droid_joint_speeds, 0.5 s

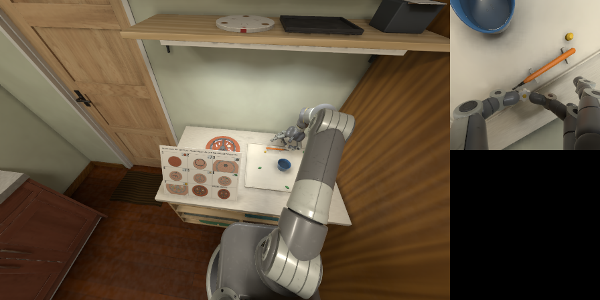R joints 21 59 3 67 -12 60 -90, 738 -198 912, 7 9 -99, 60 79 12, 16, tips 0 -22 158, 30 101 173, 0 18 161, -30 100 174. Torso joints 839. Base. Camera 16 164 1703, 63 6 -77, 10 -100 0

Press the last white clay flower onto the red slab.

[-0.32, -0.11, 0.07, 0.22, -0.07, -0.09, -0.16, 0.99, 0.000, 0.000, 0.000, 0.000, 0.000, 0.000, 0.000, 0.000, 0.000, 0.000, 0.000, 0.000, -0.001, 0.000, 0.000, 0.000]
